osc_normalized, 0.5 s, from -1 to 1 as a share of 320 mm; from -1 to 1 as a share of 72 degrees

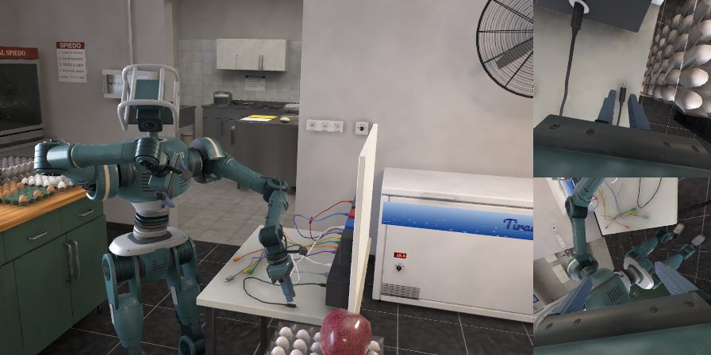R 418 -114 412, -48 61 -62, 35 -52 -78, 110. L 598 189 39, 27 20 -94, 58 -81 -1, 22. Base. Camera 1606 -738 771, -75 61 -24, 63 78 2

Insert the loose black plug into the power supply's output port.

[0.000, 0.000, 0.000, 0.000, 0.000, 0.000, -1.00, 0.000, -0.007, -0.013, 0.000, 0.000, 0.039, 0.60, 0.000, 0.000, 0.000]
